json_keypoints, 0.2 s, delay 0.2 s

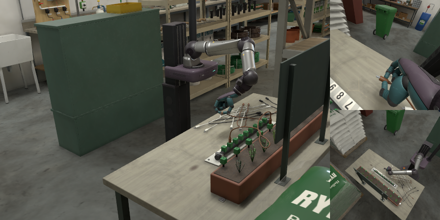R 502 -345 130, 10 -41 -91, -97 -24 0, 1, tips 17 36 106, 18 57 108, 7 45 62, -10 43 56, -22 42 51. Base. Camera 1400 -1743 845, -63 68 -38, 75 66 -6
{"arm": {"points": [490.1, -295.0, 238.2, 511.9, -342.2, 129.6, 492.0, -347.1, 129.7], "thumb": [17.3, 35.6, 105.8], "index": [18.4, 57.0, 108.1], "middle": [6.6, 45.4, 62.4], "ring": [-10.3, 42.6, 55.8], "little": [-21.8, 41.7, 51.0]}, "base": [0.0, 0.0, 0.000]}

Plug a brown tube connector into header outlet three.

{"arm": {"points": [496.8, -372.1, 238.3, 505.7, -422.7, 129.4, 485.7, -422.3, 129.4], "thumb": [19.3, 52.7, 95.8], "index": [22.4, 40.1, 96.0], "middle": [6.6, 44.6, 62.8], "ring": [-10.5, 43.0, 55.6], "little": [-21.4, 41.6, 51.0]}}
